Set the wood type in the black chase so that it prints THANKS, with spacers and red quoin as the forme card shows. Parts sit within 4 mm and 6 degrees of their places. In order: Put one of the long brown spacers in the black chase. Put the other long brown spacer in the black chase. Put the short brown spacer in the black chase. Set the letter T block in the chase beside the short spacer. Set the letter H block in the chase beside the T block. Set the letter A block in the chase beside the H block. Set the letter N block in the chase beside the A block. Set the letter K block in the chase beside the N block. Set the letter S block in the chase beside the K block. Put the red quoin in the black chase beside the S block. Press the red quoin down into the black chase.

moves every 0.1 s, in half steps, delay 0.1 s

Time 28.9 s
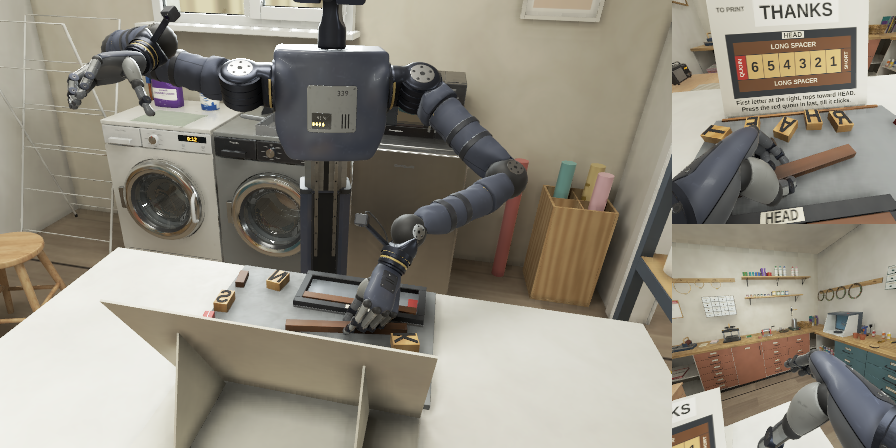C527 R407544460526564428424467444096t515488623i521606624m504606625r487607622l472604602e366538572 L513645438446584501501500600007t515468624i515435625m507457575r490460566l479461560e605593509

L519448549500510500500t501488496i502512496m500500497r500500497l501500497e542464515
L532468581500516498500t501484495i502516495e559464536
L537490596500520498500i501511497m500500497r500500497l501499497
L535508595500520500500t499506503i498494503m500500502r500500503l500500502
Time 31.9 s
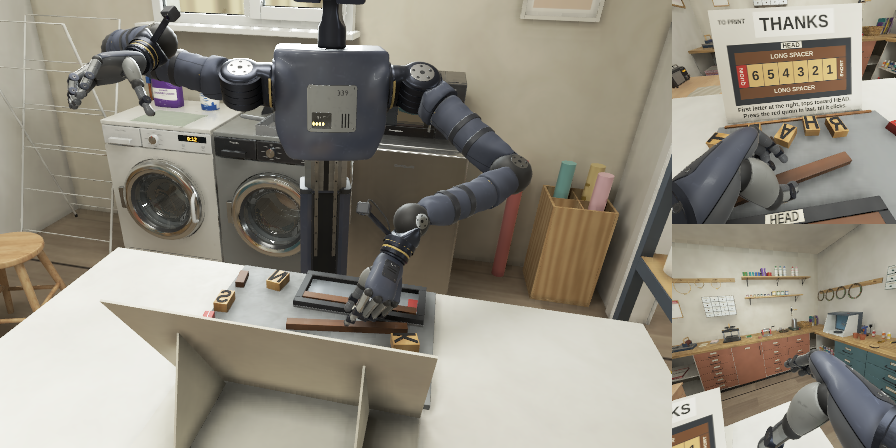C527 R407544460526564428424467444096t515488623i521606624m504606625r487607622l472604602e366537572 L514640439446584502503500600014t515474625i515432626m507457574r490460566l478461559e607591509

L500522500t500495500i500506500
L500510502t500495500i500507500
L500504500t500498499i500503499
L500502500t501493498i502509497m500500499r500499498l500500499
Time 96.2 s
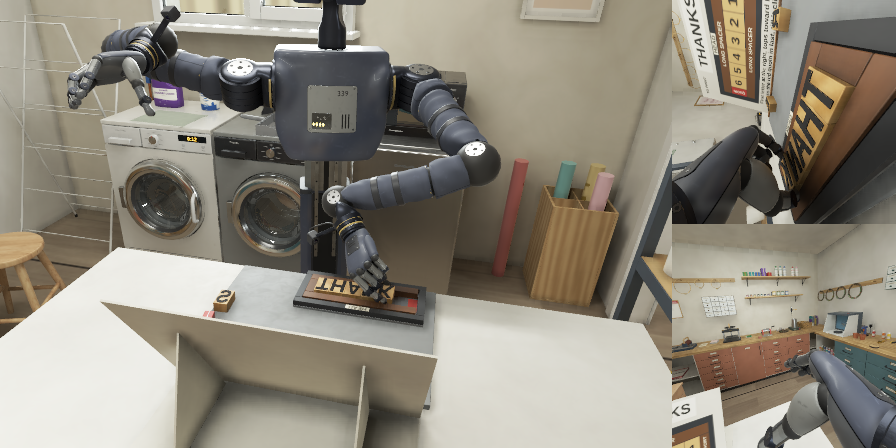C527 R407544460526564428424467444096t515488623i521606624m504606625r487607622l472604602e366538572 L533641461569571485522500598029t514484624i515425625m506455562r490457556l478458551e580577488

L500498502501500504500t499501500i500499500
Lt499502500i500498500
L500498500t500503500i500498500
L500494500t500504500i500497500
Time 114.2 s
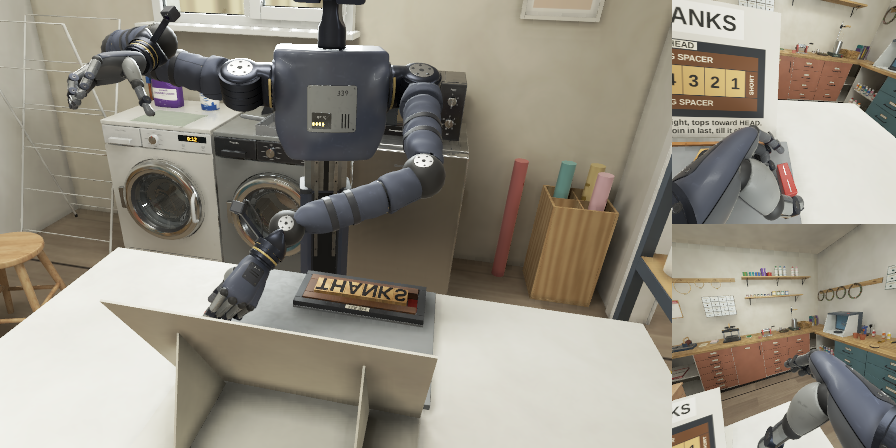C527 R407544460526564428424467444096t515488623i521606624m504606625r487607622l472604602e366538572 L445638437432573502504500600044t515494624i515413625m506456574r490460566l479461559e552585487

L500526502t500495500i500505500e495534515
L500520502t500496500i500505500e497526513
L500510500i500505500e498518511
Lt500497500i500505500e500514508
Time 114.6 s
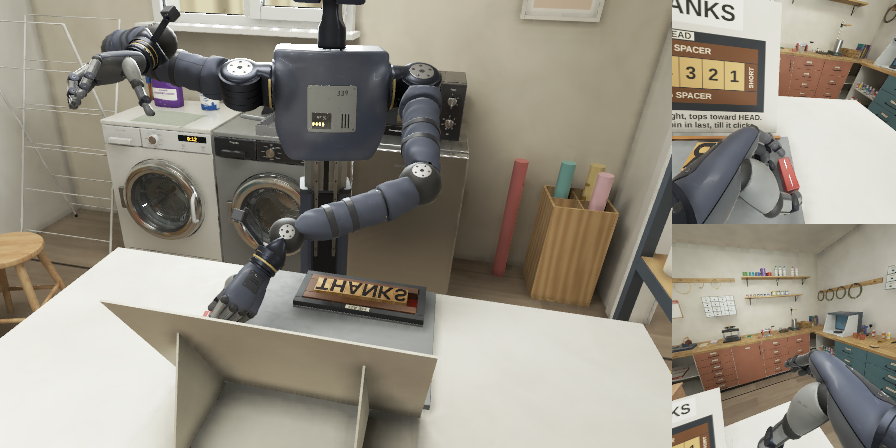C527 R407544460526564428424467444096t515488623i521606624m504606625r487607622l472604602e366538572 L445643438432573502504500600035t515487624i515419625m506456574r490460566l479461559e551591490

Lt500497500i500505500
Lt500496500i500501500
Li501505500
L502494500t501489499i501512498m500500497r500500498l500500498
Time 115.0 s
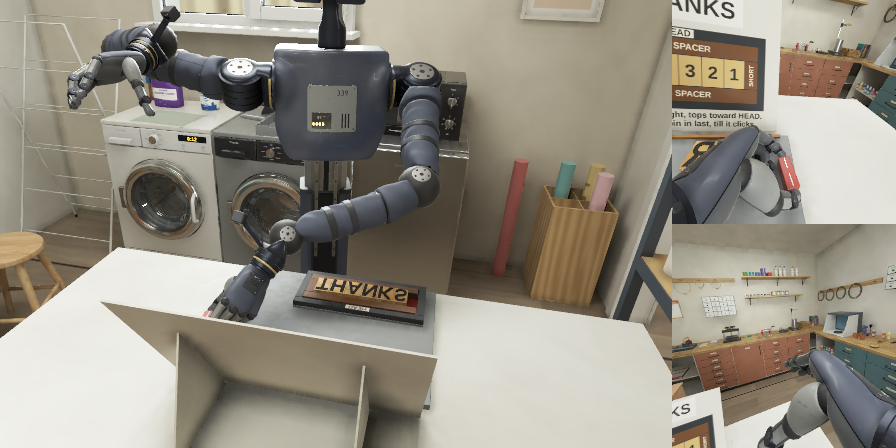C527 R407544460526564428424467444096t515488623i521606624m504606625r487607622l472604602e366537572 L444644438432573502504500600031t515485624i515422626m506456574r490460566l479461559e551593491

L504470501t502482497i502520496r500500497
L515448503t502480496i502520495m500500497l500500497
L549452508502502500500t502478496i502521496m500500497r500500497
L583468515502504500500m500500497r500500497l501500498
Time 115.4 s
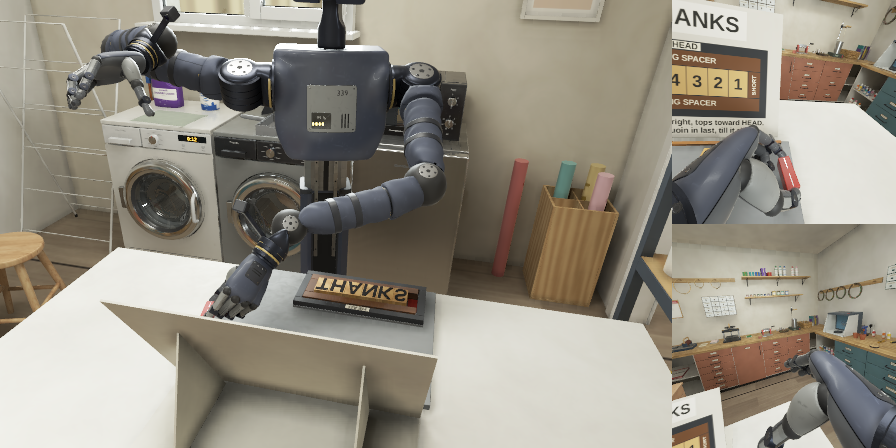C527 R407545460526564428424467444096t515488623i521606624m504606625r487607622l472604602e366537572 L447636438432573502504500600028t515484624i515425625m506456571r491460563l479461557e554591490

L600482519502506500500m500500497r500500497l501499498e604482500
L602488519502506500500i503521495m500500497r500500497l500499498e606476506
L602490519502506500500e603476515
L603492521502506500500m500500497r499499497l500500498e601476521
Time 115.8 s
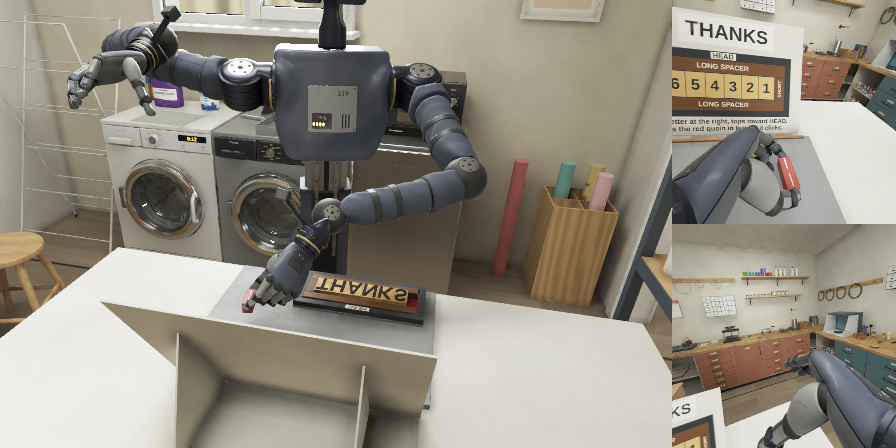C527 R407544460526564428424467444096t515488623i521606624m504606625r487607622l472604602e366538572 L468633442432573505507499600028t515484624i515425626m506456567r491460560l479460554e575587490

L603492521502506502500e598470526
L603494521502506502500m500499497l500499498
L604498519502506500500
L604500519502506500500r500499499l500499499
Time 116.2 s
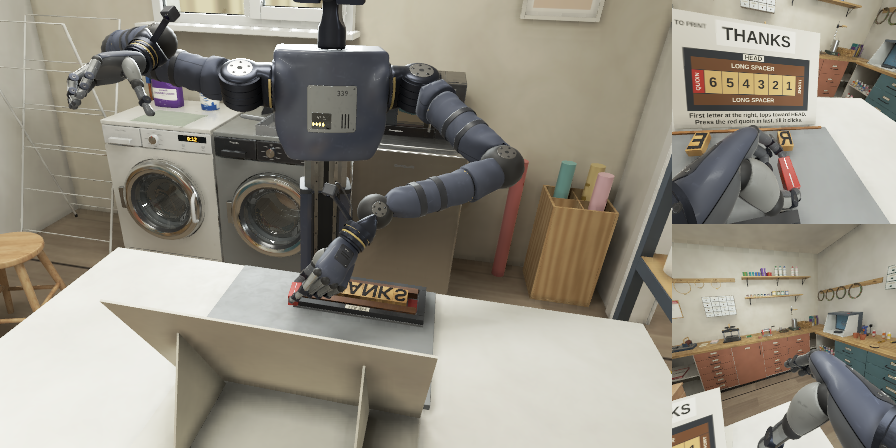C527 R407544460526564428424467444096t515488623i521606624m504606625r487607622l472604602e366538572 L490631447432573509511498599029t515484624i515425625m506455563r490459557l478459552e597582496

L603500521504506499500e579452542
L601502521504506499500e570448542
L600506519502506500500r500498499e565444543
L602508519502506500500e553434538
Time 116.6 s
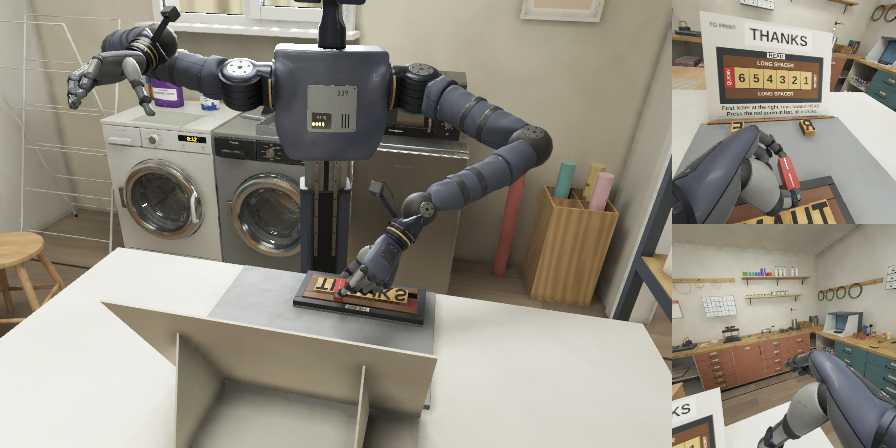C527 R407545460526564428424467444096t515488623i521606624m504606625r487607622l472604602e366537572 L513631451433573512514496599029t515484624i515425625m506455563r490459556l478458551e614573506

L602508519502506500500e544418532
L600510519502506500500e526402517
L596512518502506500500
L593510515
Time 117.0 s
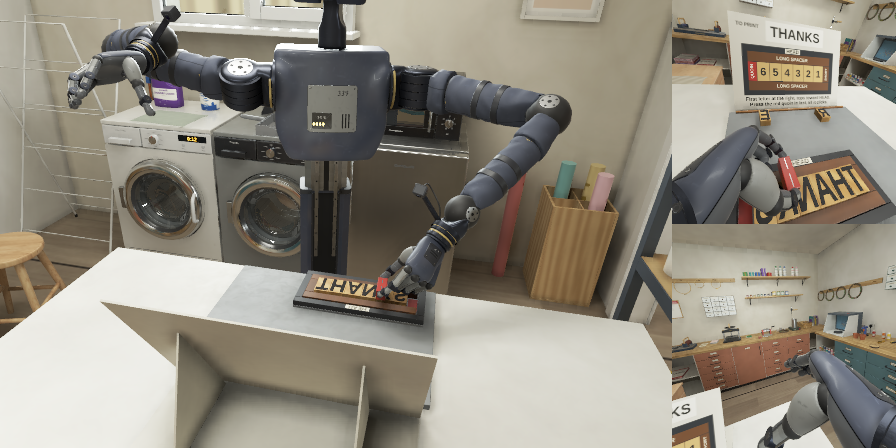C527 R407544460526564428424467444096t515488623i521606624m504606625r487607622l472604602e366538572 L535633456433573516519496598029t515484624i515425625m506455563r490457556l478458551e623557513

L574508511502504500500e499446504
L549508508e506482511
L528508506e506498509
L515504503e503498505
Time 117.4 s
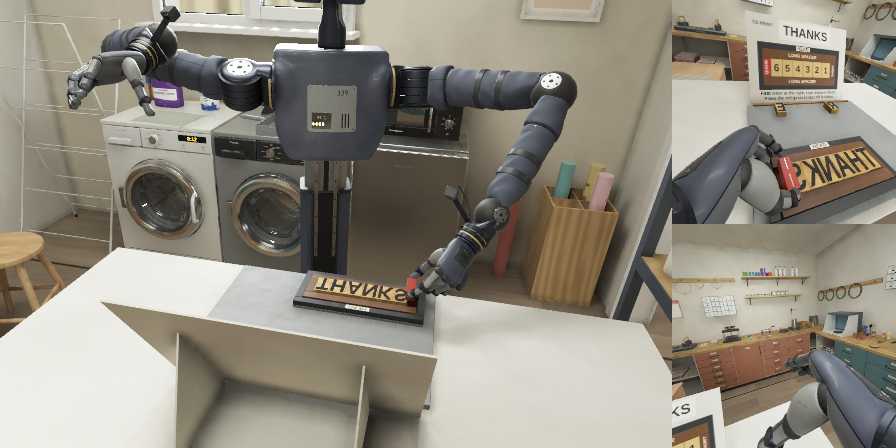C527 R407544460526564428424467444096t515488623i521606624m504606625r487607622l472604602e366537572 L549635458434573518520495598029t515484624i515425625m506455563r490457556l478458551e624545515

Le503500503
L500498500
hold
hold
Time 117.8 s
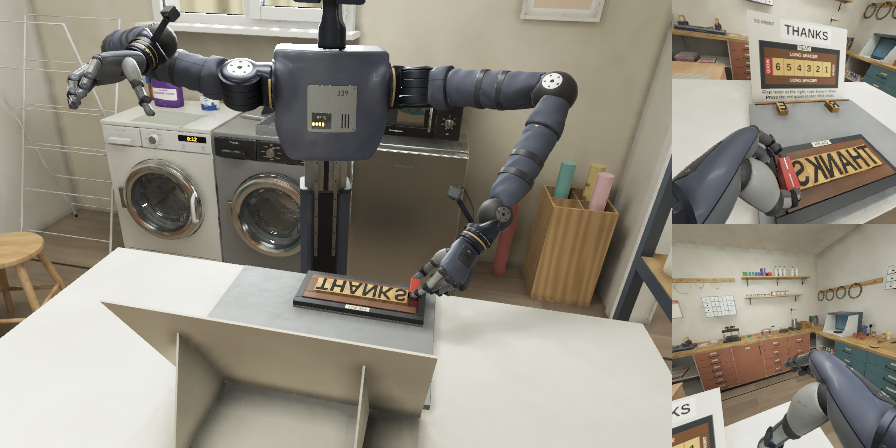C527 R407544460526564428424467444096t515488623i521606624m504606625r487607622l472604602e366538572 L550635458434573518521495598029t515484624i515425625m506455563r490457556l478458551e625545516

L501508496506502501500e491500488
L500514492511502502500e486504481
L499516494e491506488
L498512498502500500500e497510495
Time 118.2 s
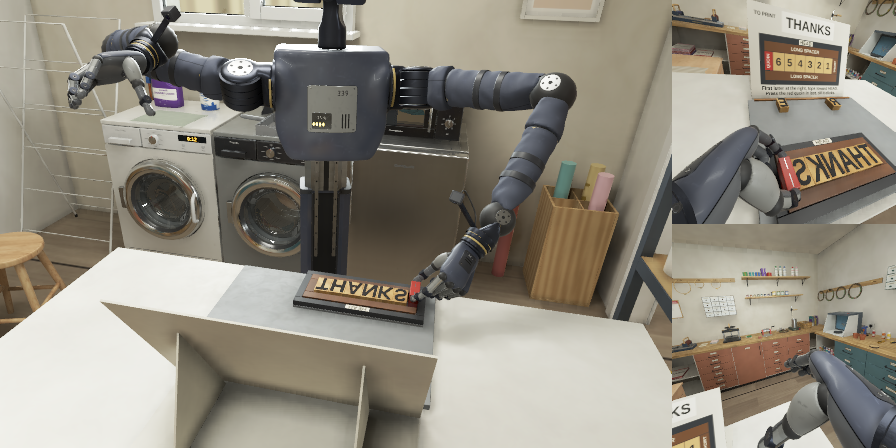C527 R407545460526564428424467444096t515488623i521606624m504606625r487607622l472604602e366538572 L550637457434571522522490597029t515484624i515425625m506455563r490457556l478458551e623545514

L496506499e500508498
L495504497e500506498
L497502495e494504493
L498500492e497500497
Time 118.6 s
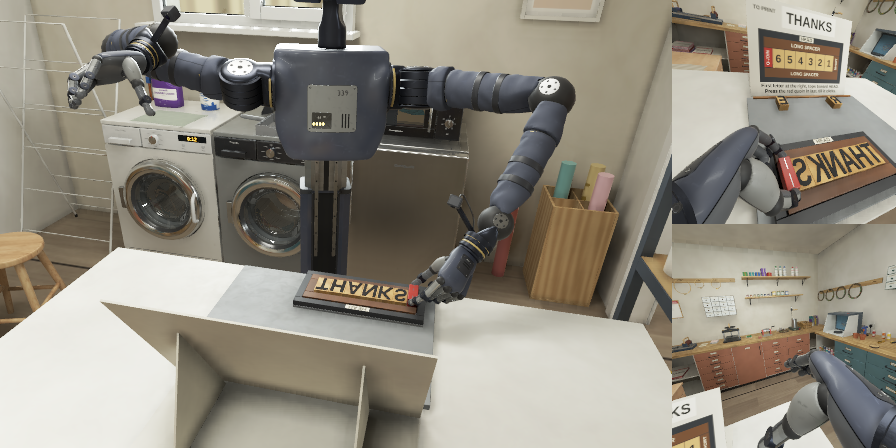C527 R407544460526564428424467444096t515488623i521606624m504606625r487607622l472604602e366537572 L549639457434571522522490597029t515484624i515425625m506455563r490457556l478458551e623547513

L499500496494500501500
L500502500488500503500
L500504502486500503500i502518496
L502506502486500503500
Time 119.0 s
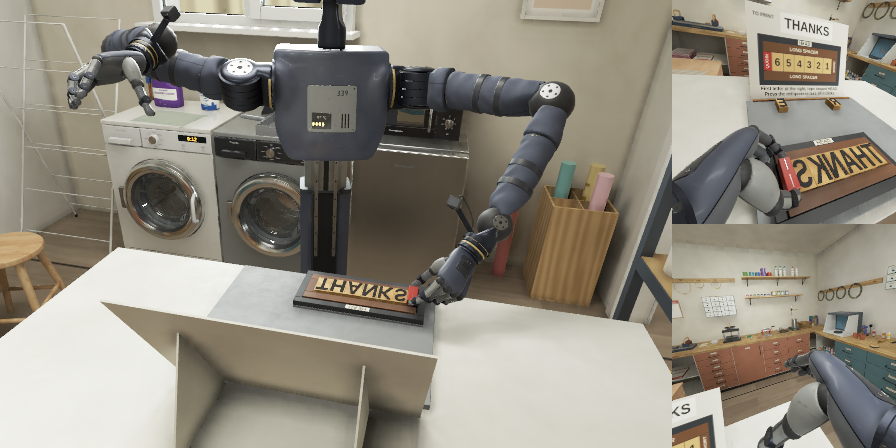C527 R407544460526564428424467444096t515488623i521606624m504606625r487607622l472604602e366538572 L549639457433572519522495597029t515485625i515426625m506455563r490457556l478458551e624550514

L503508503
L501508504
L499506504
hold
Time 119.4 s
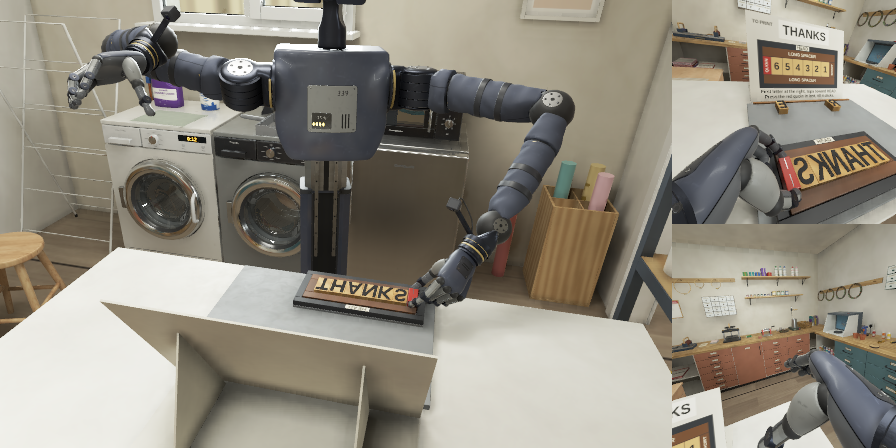C527 R407544460526564428424467444096t515488623i521606624m504606625r487607622l472604602e366538572 L549641457432572515522500598029t515485625i515426625m506455563r490457556l478458551e627555518

L500504502
hold
hold
L500504502500498502500t500484497i501515497
L500504502501498504500t500494499i500505499
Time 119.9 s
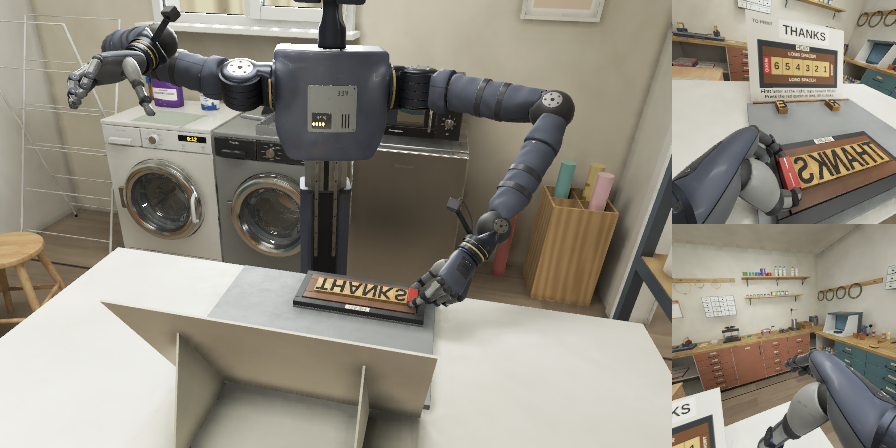C527 R407544460526564428424467444096t515488623i521606624m504606625r487607622l472604602e366538572 L549641457432572515522500598029t516484625i515425625m506455563r490457556l478458551e627555518

Lt500501500i500499500
L500502500t500502500i500498500
L500498500t500503500i500497500
L501492504t500504500i500496500
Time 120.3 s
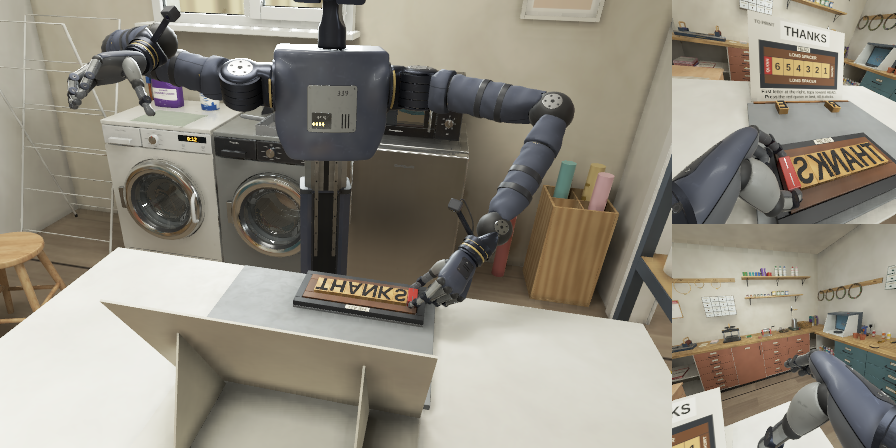C527 R407544460526564428424467444096t515488623i521606624m504606625r487607622l472604602e366538572 L549641457431571515521500598032t516486624i515423625m506455563r490457556l478458551e627556519

L504482518t499506500i500493500m500501505r500502504l501502502
L507476531t499503500i500495500m500501506r500501504l501503503
L510482537m500500506r500502507l500502505
L508492535m500500506
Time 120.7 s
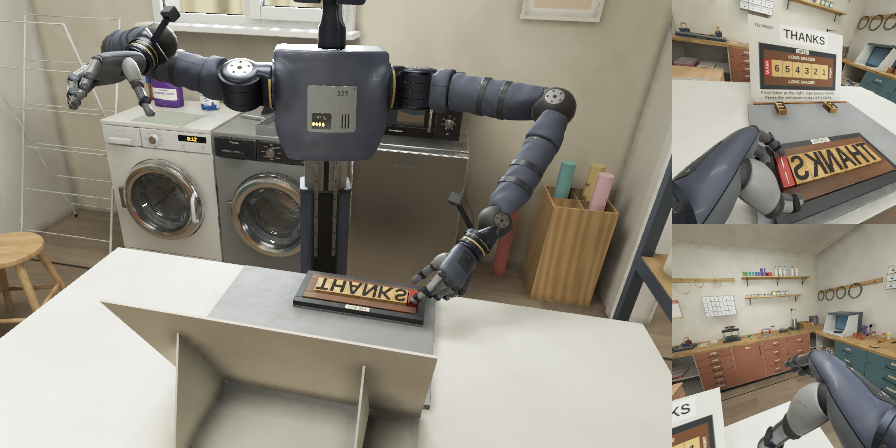C527 R407545460526564428424467444096t515488623i521606624m504606625r487607622l472604602e366538572 L550638461431571515521500598040t516491624i515416625m506456567r490459559l479460553e630554522

L505498525m500500505r500500503l500500503
L503500514r500500502
L501500506m500500502r500500502l501500502
hold
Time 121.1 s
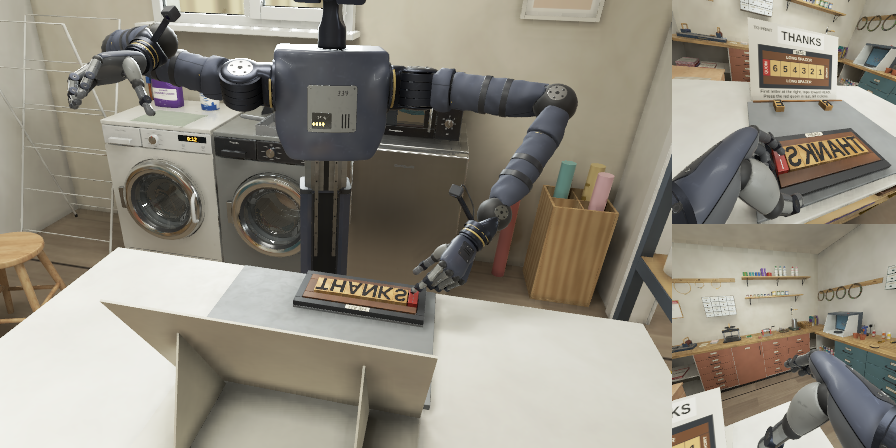C527 R407544460526564428424467444096t515488623i521606624m504606625r487607622l472604602e366538572 L551637466431571515521500598040t515491624i515416625m506456573r490459564l478461557e632553527

L500500500r500500501l500500502
hold
L500502500
L500508498
L500514498
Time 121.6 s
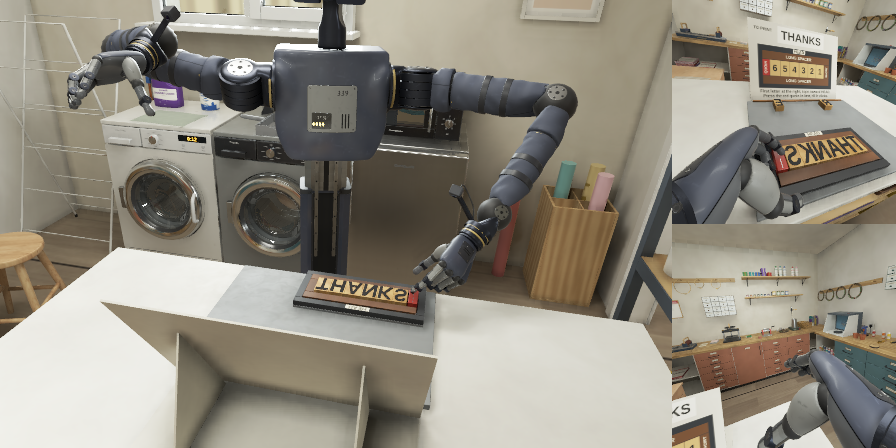C527 R407544460526564428424467444096t515488623i521606624m504606625r487607622l472604602e366538572 L551637467431571515521500598040t515491624i515416625m506456574r490459566l478461560e632553527

L500516500
L500516500
L502518502500500500500
L502522502i498499500
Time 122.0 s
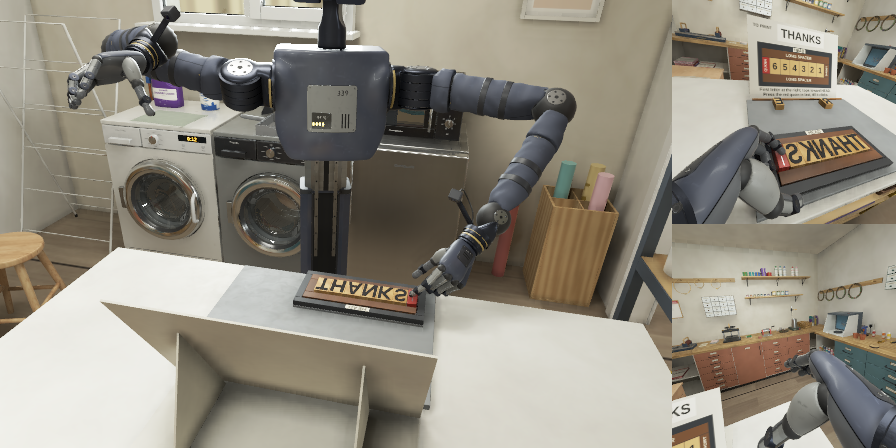C527 R407544460526564428424467444096t515488623i521606624m504606625r487607622l472604602e366538572 L551639466431570515522501598040t515491624i517417625m506456574r490459566l478461560e632556527

L502524502
L502526502i497498500
L500526502i495498500
L500524502
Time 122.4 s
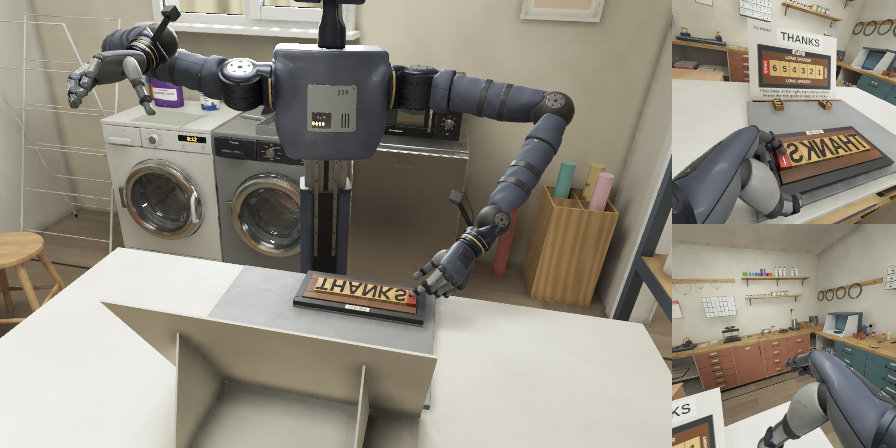C527 R407544461526564428424467444096t515488623i521606624m504606625r487607622l472604602e366537572 L551640466430570513522504598039t515491624i519417625m506456574r490459566l478461560e632558528

L500518502i494497500
L500510502i493497500
L500502502i493497500
L500494500
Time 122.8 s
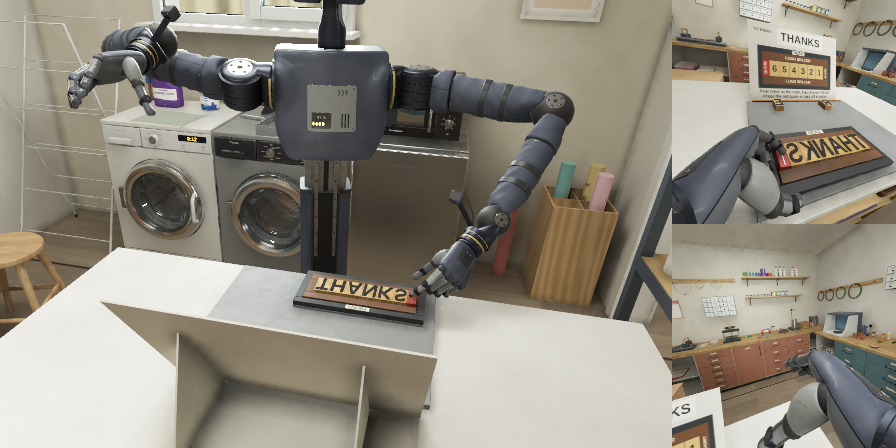C527 R407544461526564428424467444096t515488623i521606624m504606625r487607622l472604602e366538572 L551640466430570513522504598040t515491624i517416625m506456574r490459566l478461560e632558528

L500490500i495498500
L500490500i497499500
L500490500i500501500
L500492500i502502500
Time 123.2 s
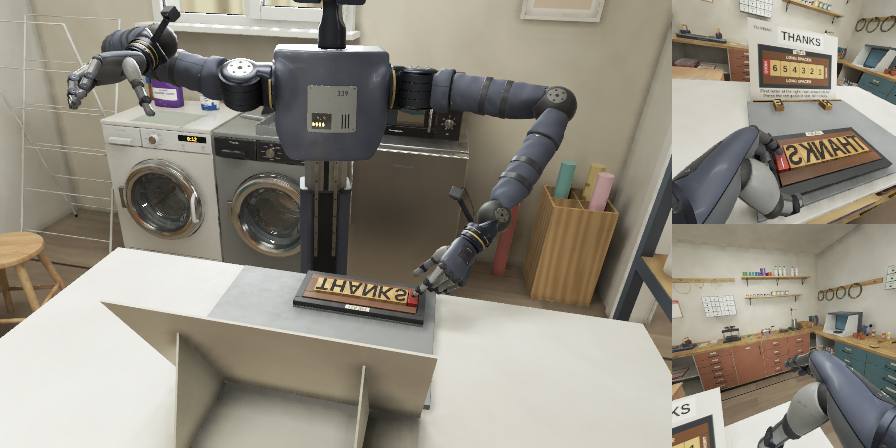C527 R407544460526564428424467444096t515488623i521606624m504606625r487607622l472604602e366538572 L551638466431571515521501598041t515491624i512413626m506456574r490459566l478461560e632555527

Li503502500
hold
L500500500
hold
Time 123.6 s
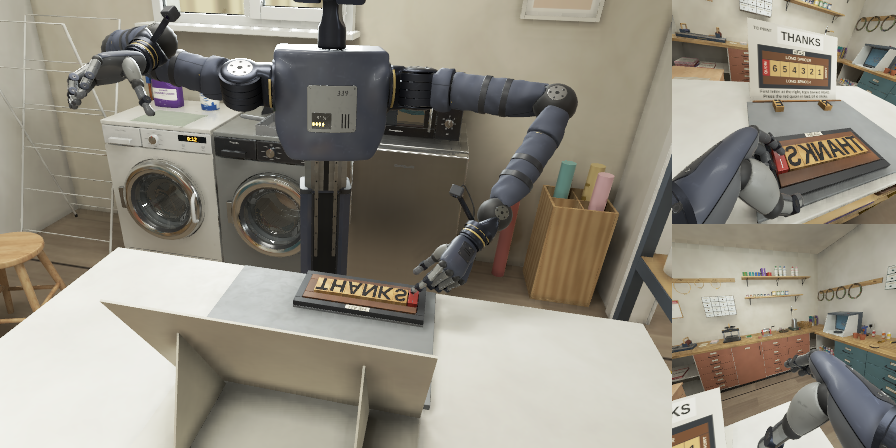C527 R407544460526564428424467444096t515488623i521606624m504606625r487607622l472604602e366538572 L551637466431571515522500598040t515491624i515416626m506456574r490459566l478461560e632553527

hold
L500508500
L500516500
L500518500
L500516500
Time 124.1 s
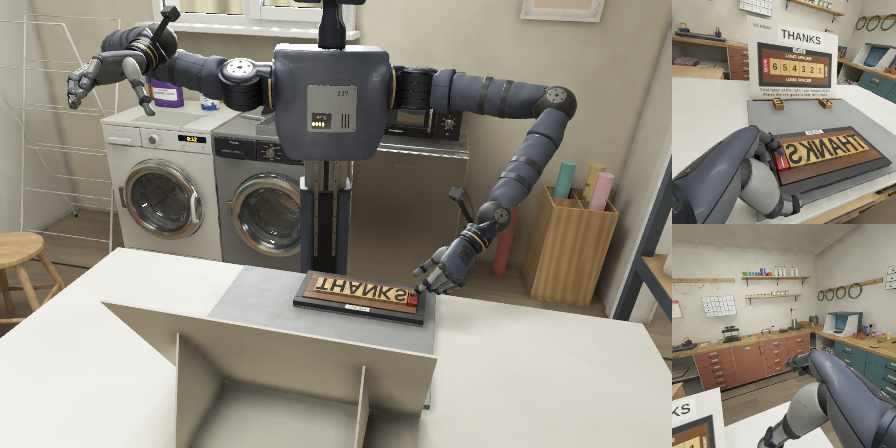C527 R407544460526564428424467444096t515488623i521606624m504606625r487607622l472604602e366538572 L551639466431571515522500598040t515491624i515416626m506456574r490459566l478461560e632555527

L502518502
L502522502
L502528500i497499499
L500534502i497498499
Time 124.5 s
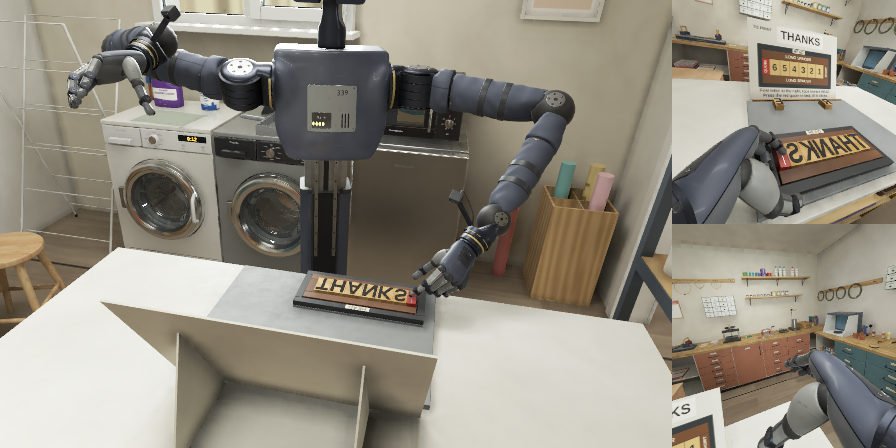C527 R407544461526564428424467444096t515488623i521606624m504606625r487607622l472604602e366537572 L551640466430570514522503598039t515491624i518417626m506456574r490459566l478461560e632557527

L500534502
L501530504i495497500
L500518502i494497501
L500508502i493498501
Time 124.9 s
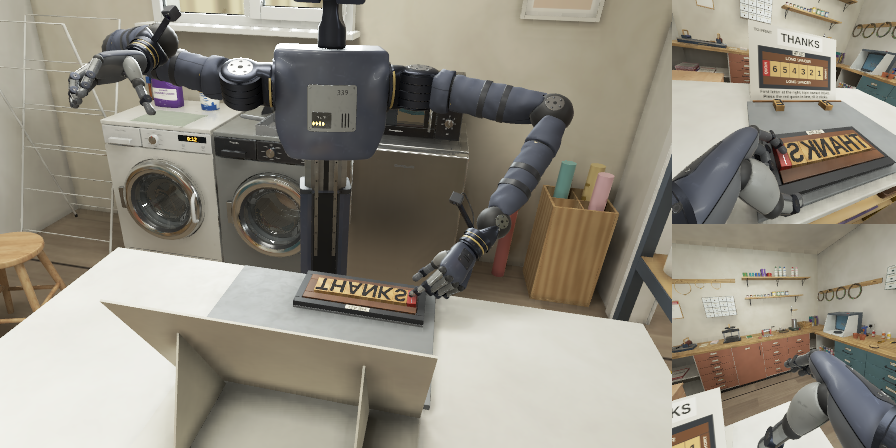C527 R407544461526564428424467444096t515488623i521606624m504606625r487607622l472604602e366537572 L551640466429570512522505598040t515491624i520416625m506456574r490459566l478461560e632560528

L500498500i493498500
L500492500i493498500
L498490500i494498500
L500488500
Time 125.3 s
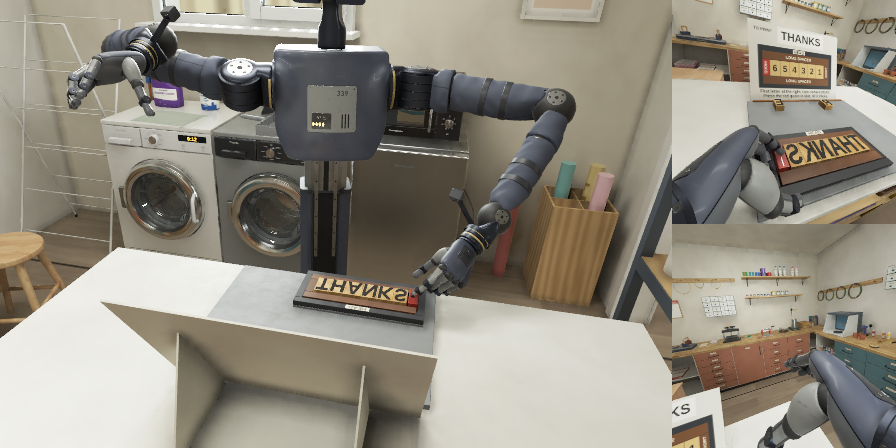C527 R407545460526564428424467444096t515488623i521606624m504606625r487607622l472604602e366538572 L551638466430570514522502598040t515491624i513415626m506456574r490459566l478461560e632556528

L500490500i499500499
L498492502i502502500
hold
Li503501500
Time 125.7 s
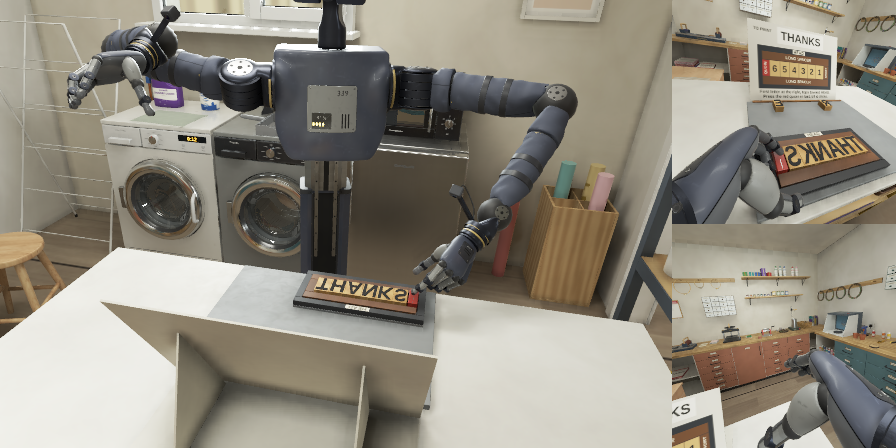C527 R407544460526564428424467444096t515488623i521606624m504606625r487607622l472604602e366538572 L551637467431571515522501598040t515491624i513415625m506456574r490459566l478461560e632553527

hold
hold
L503508497
L503514495
L502516498
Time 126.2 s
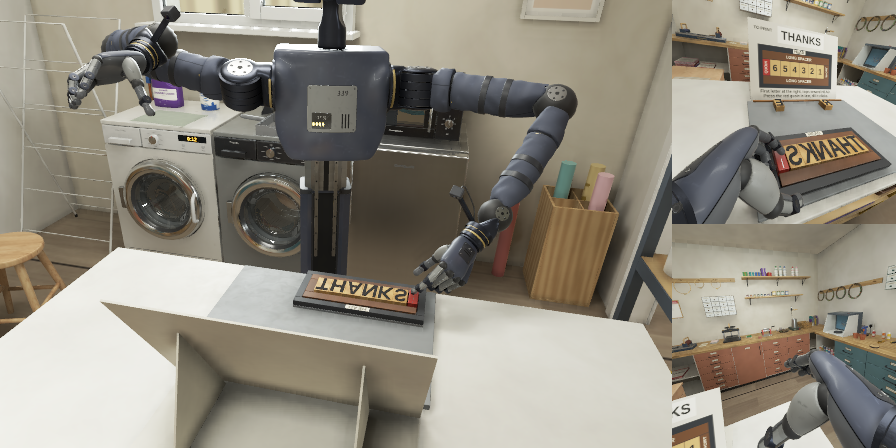C527 R407544460526564428424467444096t515488623i521606624m504606625r487607622l472604602e366538572 L552638466431571515522500598040t515491624i515416625m506456574r490459566l478461560e632554527

L502516500
L502516500i499500500
L500522502
L500524502
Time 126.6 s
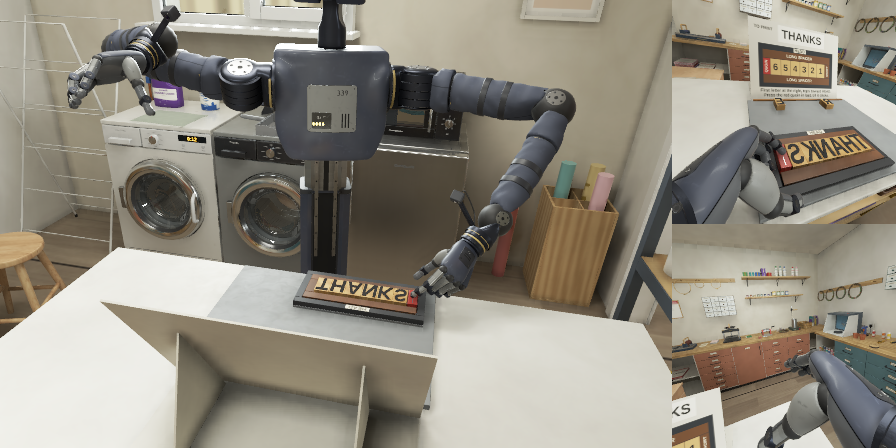C527 R407544460526564428424467444096t515488623i521606624m504606625r487607622l472604602e366538572 L552640466430570514522502598040t515491624i517416625m506456574r490459566l478461560e632556527

L500526502i497499500
L500526502
Li496498500
L498524502i496497500
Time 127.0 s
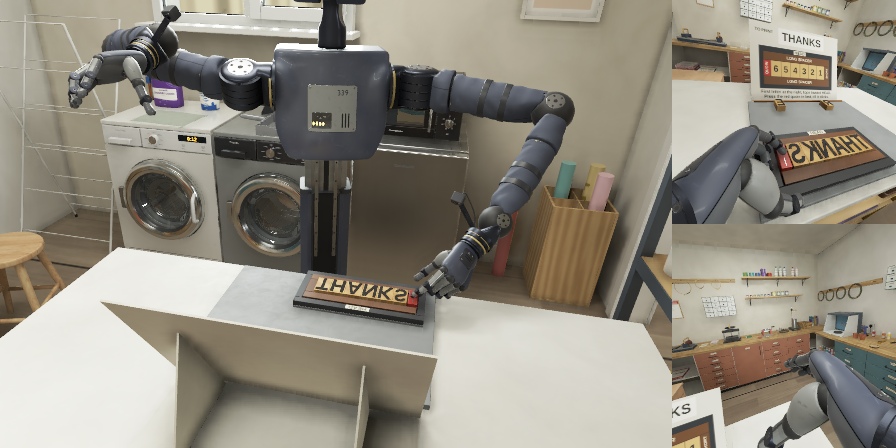C527 R407544461526564428424467444096t515488623i521606624m504606625r487607622l472604602e366537572 L552640466430570513522504598039t515491624i518417625m506456574r490459566l478461560e632558528

Li495497501
hold
L498518502i494496500
L498510502
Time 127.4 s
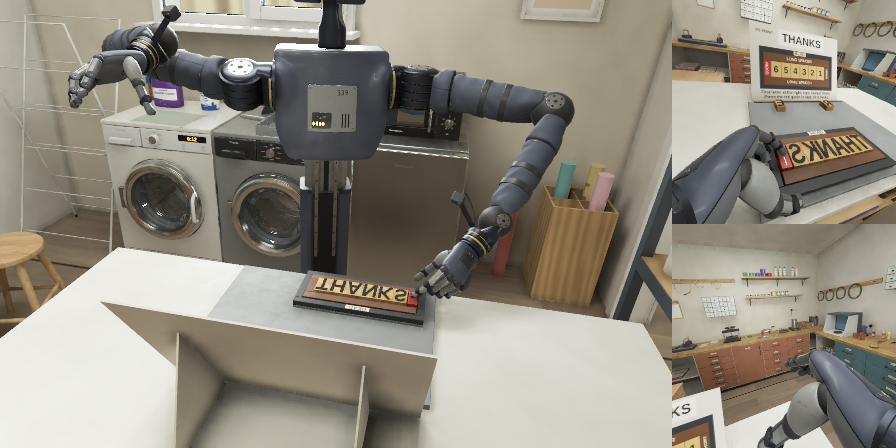C527 R407544461526564428424467444096t515488623i521606624m504606625r487607622l472604602e366538572 L552640466429570512521504598039t515491624i518417626m506456574r490459566l478461560e632559528

L498502500i493496499
L498496500i493497499
L500490500i494497499
L502488500i496497499
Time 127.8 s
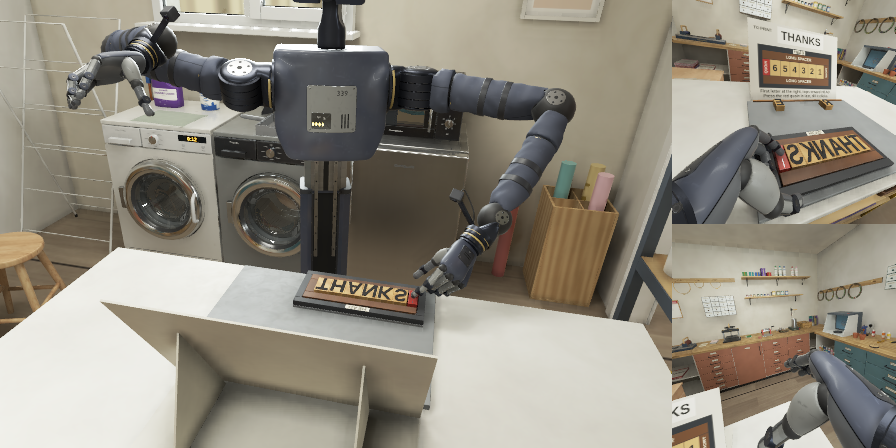C527 R407545460526564428424467444096t515488623i521606624m504606625r487607622l472604602e366538572 L552639466430570514522502598040t515491624i512415625m506456574r490459566l478461560e632556527

L500488500i500500499
L500490500i502502500
hold
Li502502501
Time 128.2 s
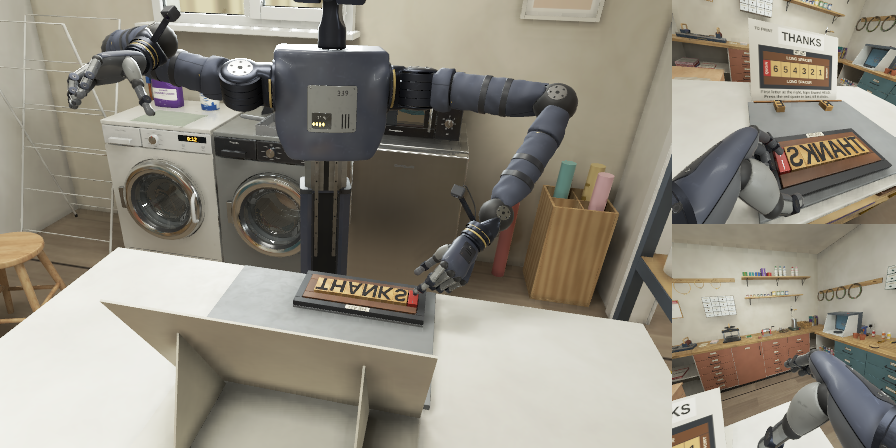C527 R407544460526564428424467444096t515488623i521606624m504606625r487607622l472604602e366538572 L552636466431571515521501598041t515491624i513415625m506456574r490459566l478461560e632553527

hold
hold
L502474500t500509500i501491500
L509448494t500517500i501482500
L525438482t500519498i500481498e503448514
